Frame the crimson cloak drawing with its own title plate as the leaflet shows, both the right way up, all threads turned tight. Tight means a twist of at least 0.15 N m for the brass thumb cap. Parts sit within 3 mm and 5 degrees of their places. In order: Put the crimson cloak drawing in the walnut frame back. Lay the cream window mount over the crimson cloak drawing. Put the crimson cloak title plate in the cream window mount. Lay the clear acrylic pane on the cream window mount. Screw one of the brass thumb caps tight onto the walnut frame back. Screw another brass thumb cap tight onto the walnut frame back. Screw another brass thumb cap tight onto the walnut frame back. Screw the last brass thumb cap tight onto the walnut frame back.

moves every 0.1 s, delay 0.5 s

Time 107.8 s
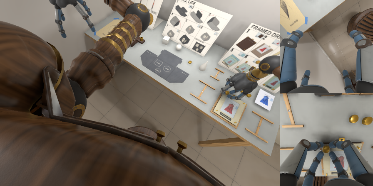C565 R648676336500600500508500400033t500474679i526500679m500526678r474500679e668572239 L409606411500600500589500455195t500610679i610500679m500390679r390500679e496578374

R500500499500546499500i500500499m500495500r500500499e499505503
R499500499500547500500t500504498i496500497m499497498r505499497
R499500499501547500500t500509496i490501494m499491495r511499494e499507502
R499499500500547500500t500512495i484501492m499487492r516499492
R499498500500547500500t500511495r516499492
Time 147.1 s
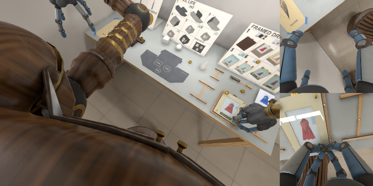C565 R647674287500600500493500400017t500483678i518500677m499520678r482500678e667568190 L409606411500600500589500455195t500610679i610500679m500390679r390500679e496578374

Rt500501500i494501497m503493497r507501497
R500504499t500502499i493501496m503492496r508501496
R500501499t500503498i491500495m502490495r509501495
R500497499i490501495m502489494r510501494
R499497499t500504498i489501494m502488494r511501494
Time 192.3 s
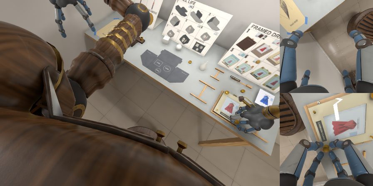C565 R647676287500600499600500503033t500473679i527500678m500526679r473501678e654610183 L409606411500600500589500455195t500610679i610500679m500390679r390500679e496578374

R499499500500452501500
R499499499500452501500e509476507
R499499499500452500500
R499499499500452500500
R499499500500455500500
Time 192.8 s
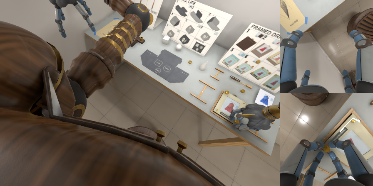C565 R647676287500600500554500584034t500473679i527500678m500526679r473500679e660595183 L409606411500600500589500455195t500610679i610500679m500390679r390500679e496578374

R499498500500457500500e503492504
R499499499500455500500
R499499499500453500500
R499499500500452500500e506479508
R499499500500452500500
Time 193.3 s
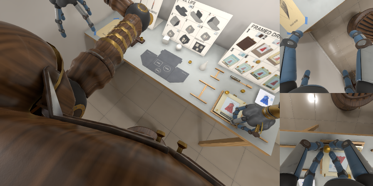C565 R647676287500600499466501594034t500473679i527500678m500526679r473500679e664583186 L409605411500600500589500455195t500610679i610500679m500390679r390500679e496578374

R500498499500452500500
R499499499500452500500
R498499500501451500500e503483509
R499499500500451500500
R499499499500452500500
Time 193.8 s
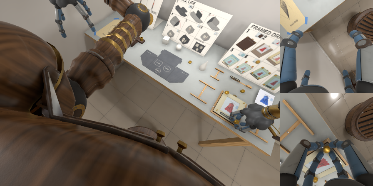C565 R647676287500600499406501533034t500473679i527500678m500526679r473500679e666575189 L409606411500600500589500455195t500610679i610500679m500390679r390500679e496578374

R499499499500452500500
R499498499500452500500
R499498499500452500500
R499499500500459501500
R500499499500478500500
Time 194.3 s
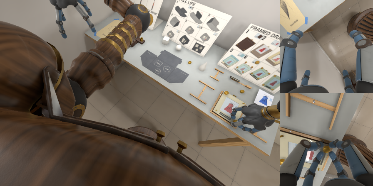C565 R647678287500600500417500444034t500473679i527500678m500526679r473500679e668567192 L409607411500600500589500455195t500610679i610500679m500390679r390500679e496579374

hold
hold
R499499500
Rt500505499i497500500m500496500r504500500
R499499500500501500500t500506499i496500500m500495500
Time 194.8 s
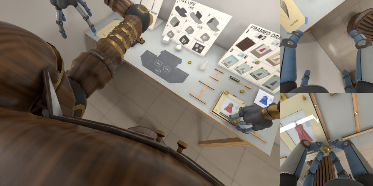C565 R647677286500600500487500401034t500473679i527500678m500526679r473500679e668560195 L409607411500600500589500455195t500610679i610500679m500390679r390500679e496579374

R499499499500503500500t500505500m500495500r504500500
R499499499500504500500t500504500i496500500m500495500r505500500
R499499499500511500500t500502500i496500500m500495500
R499500499500528500500t500499500i496500500m500495500r499500500
R499500500500542500500i496500500m500500499
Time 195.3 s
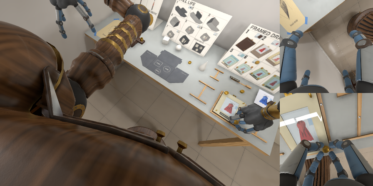C565 R647677287500600500486500401027t500477678i525500678m500524679r475500679e668560195 L409607411500600500589500455195t500610679i610500679m500390679r390500679e496579374

R499500500500547500500i496500500
R499499500500547500500i495500500e499515497
R499499500500547499500t500502499i498501499m499497499r503500499
R498499500500548499500t500505497i493501496m499490496r509500496
R498499500500549500500t500509496i488501493m498485493r514500494
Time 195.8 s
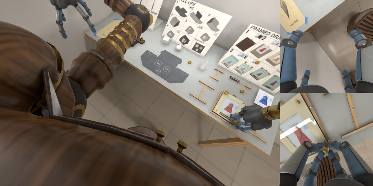C565 R647677286500600500448500414022t500478679i519500679m501520680r476500679e668565193 L409607411500600500589500455195t500610679i610500679m500390679r390500679e496579374

R499500500500550500500t500509496i486501492m498484492r515500493
R499499500500549500500r515500492
R499499500500549500500t500507496e496519497
R499500500500549499500i488501493m496485492
R499500500500549499500
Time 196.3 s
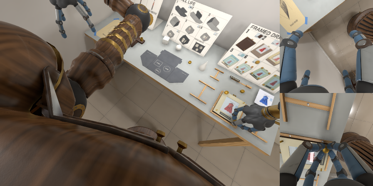C565 R647677286500600500401500489019t500481677i516499678m503519679r477500679e666574189 L409606411500600500589500455195t500610679i610500679m500390679r390500679e496578374

R499499499500549500500m496486492
R500499499500550500500e494522498
R500500499500550500500
R500499499500549500500
R500499498499549500500
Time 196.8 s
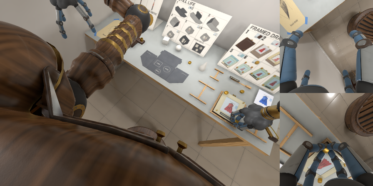C565 R647678287500600500433500574017t500482677i516499678m503518678r478500678e663586185 L409607411500600500589500455195t500610679i610500679m500390679r390500679e496579374

R500500498499549500500e492523501
R500500497500549499500i488499493m494485492
R500499497500550499500
R500499497499551500500e488528502
R501500497499547500500
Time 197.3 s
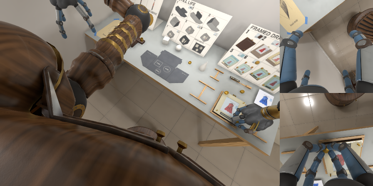C565 R647677287499600500521500598017t500482677i516500678m503519679r478500678e659600183 L409607411500600500589500455195t500610679i610500679m500390679r390500679e496579374

R501500498499534499500
R500499497499523499500
R500500497500518500500e496508502
R500500498500516500500
R500499498500516499500i488501493m492486493r513501493
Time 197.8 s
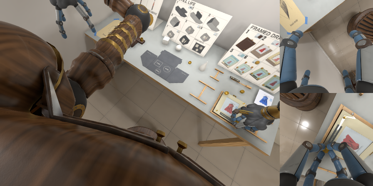C565 R647677287499600500591501541017t500482677i516499678m504519678r479500678e652614182 L409607411500600500589500455195t500610679i610500679m500390679r390500679e496579374

R500499498499519499500
R500500498499530500500
R500500498500543500500e485525506
R500499498500551500500
R499500498499554499500e479531512
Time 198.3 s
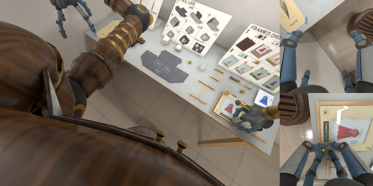C565 R647677287500600501600500504017t500481677i516498678m503518678r478499678e648620183 L409607411500600500589500455195t500610679i610500679m500390679r390500679e496579374

R499500499499554499500
R498500499500552500500e476531515
R498500499500536500500i490500495r515502493
R498500500499514499500
R497500500
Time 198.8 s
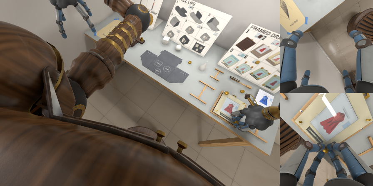C565 R647677287499600500571501430017t500481677i516499677m503518678r478499678e639634186 L409607411500600500589500455195t500610679i610500679m500390679r390500679e496578374

hold
Ri491500495m496488493r513501493
R498499500500498500500t500503498i496500498m497495497r505501497e505495500
R498498500500495500500t500499500i501500500m500501500r499500500e510488497
R498498500500486500500r499500500e519478492
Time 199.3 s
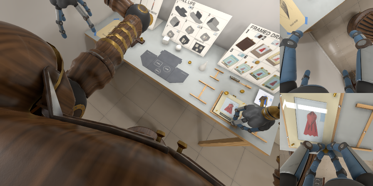C565 R647677286500600500525500403017t500481677i516499678m502518679r478499678e632644190 L409607411500600500589500455195t500610679i610500679m500390679r390500679e496578374

R498498500501475500500t500498500i501500500m500501500r498500500
R499499499501470501500t500497500i502499500m500502500r498500500e518478493
R499499499500466501500t500496500i504499499m500504499r496500500
R499499500500458500500r498500500e520473496
R499499500500451500500i505500500m499505500
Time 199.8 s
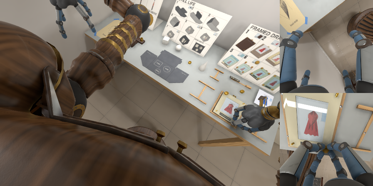C565 R647677286500600500535500406020t500480677i518500678m503520679r476499679e636639188 L409607411500600500589500455195t500610679i610500679m500390679r390500679e496579374

R500499499500449501500t500498501i505500501m498504501r500501500e520468496
R500499499500449501500i504501501
R500499499501449501500t500498501i503501501
R499499499501449501500e516470499
R499499499500449500500m499500500
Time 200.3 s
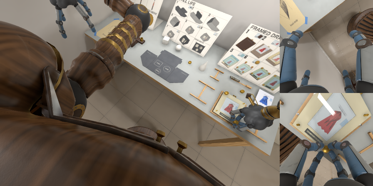C565 R647677287500600500589499455029t500476677i522499677m502524678r473499679e646624184 L409607411500600500589500455195t500610679i610500679m500390679r390500679e496578374

R499498500500450500500
R499498500500451501500
R499499500501451501500e512472504
R499499499501451500500
R500499499500451500500
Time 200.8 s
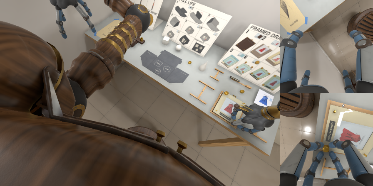C565 R647677287500600499587500549033t500474679i526500679m501527679r473500679e655608183 L409607411500600500589500455195t500610679i610500679m500390679r390500679e496579374

R499499499500451500500
R499499500500451500500
R499498500500452500500e508477508
R499498499500455500500e505485506
R499499499500458500500
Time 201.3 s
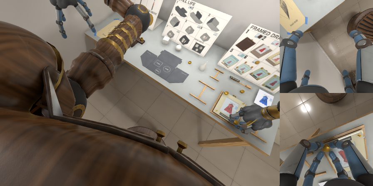C565 R647677287500600500511500599033t500474679i526500679m500527679r473500679e661593184 L409607411500600500589500455195t500610679i610500679m500390679r390500679e496579374

R499499499500457500500
R499499500500453500500
R499499500500451500500
R499499499500451500500
R499499499500452500500
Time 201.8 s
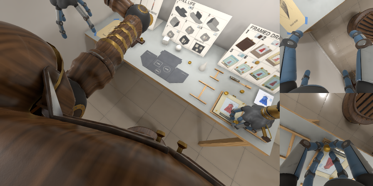C565 R647677287500600500424500565033t500474679i526500679m500527679r473500679e664583186 L409607411500600500589500455195t500610679i610500679m500390679r390500679e496579374

R499499499500451500500
R499499500500451500500
R499499500500452500500
R499498499500453500500e503483509
R499498499500453500500
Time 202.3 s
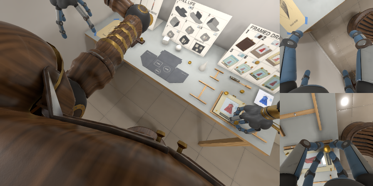C565 R647677286500600500401500487033t500474679i526500679m500527679r473500679e666573189 L409607411500600500589500455195t500610679i610500679m500390679r390500679e496579374

R499499499500453501500e503484510
R499499500500462501500
R500499499500481500500
hold
hold
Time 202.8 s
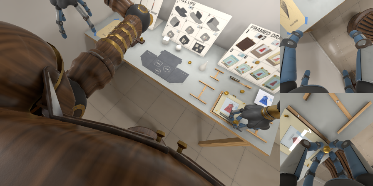C565 R647677286501600500450500413033t500474679i526500679m500527679r473500679e668563193 L409607411500600500589500455195t500610679i610500679m500390679r390500679e496578374

R499499500
Rt500504500i496500500m500495500r505500500
R499500500501502500500
R499500500501503500500t500505500i495500500m500495500r505500500
R499500499500504500500t500505500i495500500m500494500r505500500
R499500499500512500500t500504500i495500500m500499500r500500499
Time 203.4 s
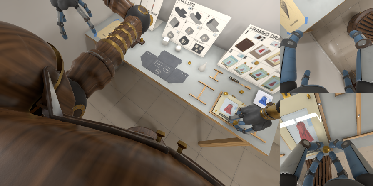C565 R647679286500600500483500401033t500474679i526500679m500527679r473500679e668562195 L409608411500600500589500455195t500610679i610500679m500390679r390500679e496580374

R499500500500530500500t500505500i495500500r500500499
R500500500500543499500t500499500i497500500
R499500499500548500500t500506496i490500494m498485493r512500495
R498500500500549500500t500512492i481500488m498476487r521500489e498519496
R498500500500550500500t500517490i475501484m499471483r528500485
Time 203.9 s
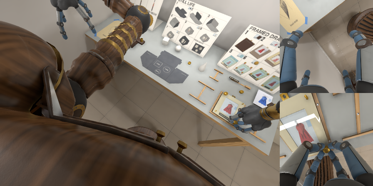C565 R647679287500600500473500404022t500480679i520500679m501521680r478500679e668563194 L409609411500600500589500455195t500610679i610500679m500390679r390500679e496580374

R499499500500550499500i477502485m498473484r526500485
R499499500500549499500m494473484r525499485
R499499500500549500500i477504485r525497485e496521497
R499500500500550500500
R499500499500549500500
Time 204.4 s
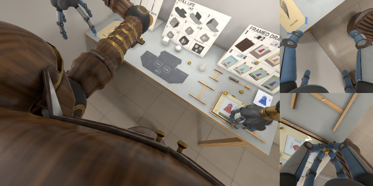C565 R647679287500600500408500460018t500483677i517498678m504520679r480501678e667573190 L409608411500600500589500455195t500610679i610500679m500390679r390500679e496580374

R499499500500549500500e495522498
R499500500499549500500
R499500500499549500500
R500500499500550500500
R500500499500550499500i477505485m493474484r525497485e492523498
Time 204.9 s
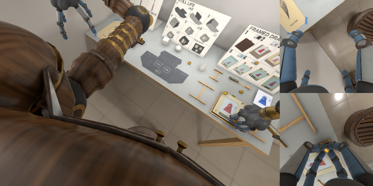C565 R647679287500600500414500551017t500483677i517498678m504520679r480501678e664585186 L409609411500600500589500455195t500610679i610500679m500390679r390500679e496580374

R499500499500549500500
R499500500500549500500
R500500499500550500500
R500500499500551500500
R500500499499552500500e487528503
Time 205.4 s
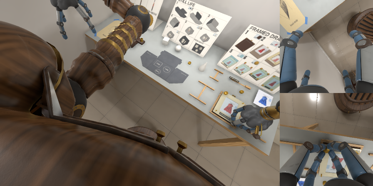C565 R647679287500600500501500600017t500483677i517498678m503520679r480500678e659598183 L409608411500600500589500455195t500610679i610500679m500390679r390500679e496580374

R500500498499552500500
R500500498499552499500
R500500498500552499500t501515491i477506485m492474483r525496484e483530506
R500500498500552500500
R500500498500553500500
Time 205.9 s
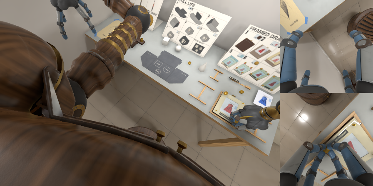C565 R647679287499600500577500564017t500483677i517498678m503520679r480500678e652614182 L409609411500600500589500455195t500610679i610500679m500390679r390500679e496580374

R500500498499554500500t501515491i477508485m491474484r525495484e478532511
R500500498499555499500
R500500498499554499500e476531515
R499500498499551499500e477528515
R499500498499544499500e485517511
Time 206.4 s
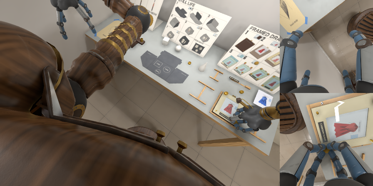C565 R647679287499600501595501470016t500483677i517497678m505519678r481501678e641632184 L409609411500600500589500455195t500610679i610500679m500390679r390500679e496580374

R499500499500525499500t501516491i478508486m491475485r526495484
R500500499500508499500t501515491m490475485
Rt501515491i478509486m489475485r526493484
Rt501516491
Rt501511494i484504491m493482490r519496490
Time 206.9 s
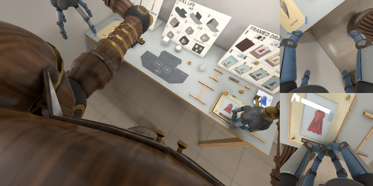C565 R647679287499600500530501405017t500483678i517497678m504519678r480500678e629646191 L409609411500600500589500455195t500610679i610500679m500390679r390500679e496580374

Rt500503498i495501497m498495497r506499497
Rt500499500i501499500m500501500r499500500
Rt500499500i501500500m500501500
Rt500499500i502500500m499502500r499499500
Rt500498500i502500500m499502500r498499500
Rt500497499i503501500m499503500r498499499
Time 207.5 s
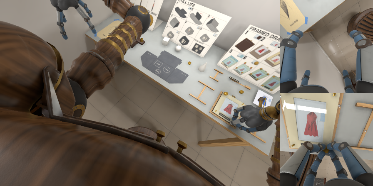C565 R647679287500600500523500403021t500480678i519498678m505521679r478501679e628647191 L409609411500600500589500455195t500610679i610500679m500390679r390500679e496580374

R499500499r497500499
Ri501500500
Ri502500500m500501500r499500500
Rr501500500
Rt500500501i502501500m499501500r501500501
Rt500499501m498501500
Ri501501501m497501500r500499501
hold
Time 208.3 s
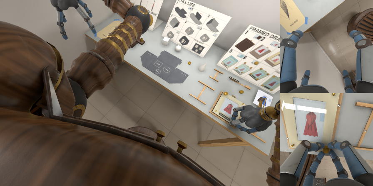C565 R647680286500600500523500403027t500477677i522498678m504524679r475501678e628647191 L409609411500600500589500455195t500610679i610500679m500390679r390500679e496580374

Rm499500500
Rt500499500i501500500r499499500
R499499499t500497500i503501500m500502500r497499500e505497501
R498498498500499500500i504501500m499502500r496499500e506495500
R498497498500497500500i503501500e507494499
R499497499500497500500i501500500r499500500e509491497
R500499499500490500500e518481493
R500499499500479500500e521475491
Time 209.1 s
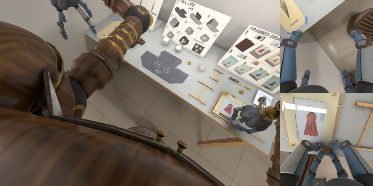C565 R647679287500600500523500403029t500476678i524499679m501525679r476500678e629647191 L409609411500600500589500455195t500610679i610500679m500390679r390500679e496580374

R500499499500472501500
R499499499500468501500e517479494
R499499499501460500500
R499499499501452500500e522470493
R499499500500449501500
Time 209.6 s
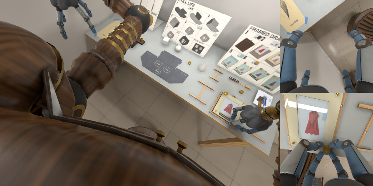C565 R647679286500600500535500406033t500474678i527500679m500526679r473500678e636639187 L409608411500600500589500455195t500610679i610500679m500390679r390500679e496579374

R500499500500448501500
R500499499501448501500e519468498
R499499499501448500500
R499499499500449500500
R499499499500454500500e514473503
